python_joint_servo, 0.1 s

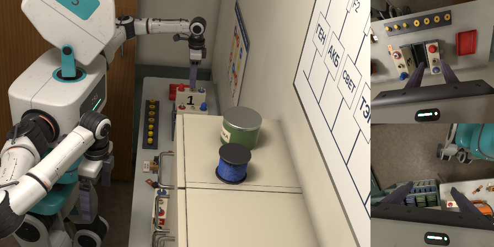R joints 113 74 -80 139 -61 105 -110, 261 -270 288, 0 0 -100, 0 100 0, 128. L joints 109 92 -99 88 89 -99 9, 355 591 205, 1 0 -100, -23 97 0, 53. Torso joints 390. Base. Camera 626 -1148 1253, -13 80 -59, 97 22 9
right.servo_j([1.970, 1.288, -1.399, 2.429, -1.064, 1.834, -1.920])
right.gripper.move(0.128)
left.servo_j([1.894, 1.606, -1.729, 1.539, 1.555, -1.727, 0.163])
left.gripper.move(0.053)
torso.move(0.390)
base.move(0.000, 0.000, 0.000)

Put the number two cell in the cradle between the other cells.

right.servo_j([1.970, 1.289, -1.399, 2.429, -1.064, 1.834, -1.922])
left.servo_j([1.893, 1.588, -1.689, 1.673, 1.587, -1.776, 0.200])
left.gripper.move(0.072)
